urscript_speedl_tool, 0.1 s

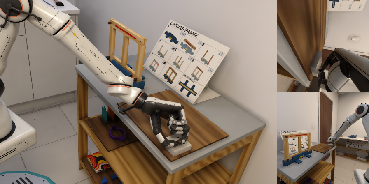R 206 624 678, 41 53 -74, 89 -6 45, 0, tips 24 51 154, 26 80 157, 9 62 92, -14 58 82, -31 59 74. Base. Camera 671, 5 52 85, 99 -10 0

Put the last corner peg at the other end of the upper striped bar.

speedl(in_tool([-0.041, 0.007, -0.063, 0.08, 0.07, 0.12]), a=5)
rq_move(255)
set_thumb([-0.005, -0.024, 0.010])
set_index([-0.004, 0.025, 0.015])
set_middle([0.000, 0.012, -0.010])
set_ring([0.000, 0.000, 0.000])
set_little([0.000, 0.000, 0.000])
set_base([0.000, 0.000, 0.00])
